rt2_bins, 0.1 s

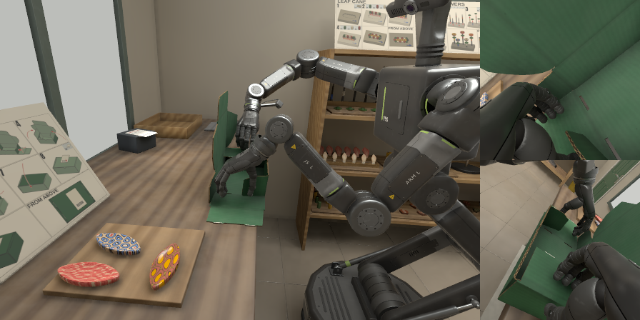R 532 -89 864, 4 15 -99, 7 99 16, 33, tips 15 22 124, 21 71 125, 4 71 125, -12 71 122, -28 73 109. L 557 173 816, 0 0 -100, -100 4 0, 58, tips 16 -10 124, 21 -83 125, 4 -83 125, -12 -84 122, -27 -85 109. Base. Camera 506 849 1167, 6 -93 -35, -100 -8 4

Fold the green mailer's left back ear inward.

0 128 128 128 128 128 128 163 128 128 128 128 128 128 128 128 128 128 128 128 128 128 128 132 137 129 128 124 114 111 127 132 128 128 126 128 128 127 128 128 129 128 128 128 128 128 128 128
